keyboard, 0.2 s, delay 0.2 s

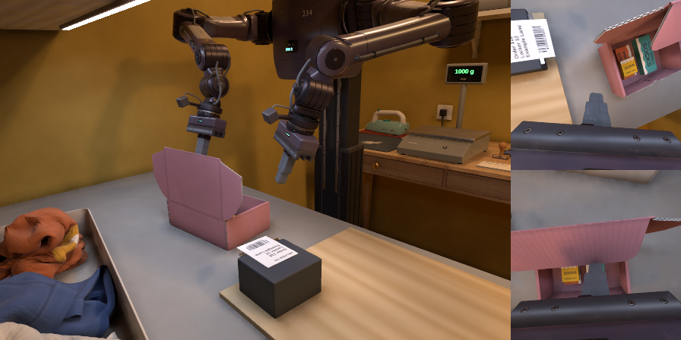R -164 250 935, -24 94 -25, -73 0 68, 0. L 50 255 776, -33 93 13, -36 -26 90, 0. Base. Camera 442, -1 29 96, 100 4 0

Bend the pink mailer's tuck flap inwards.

R> d5 r12 w17 k1 q3 l2 L> a5 r2 s5 i1
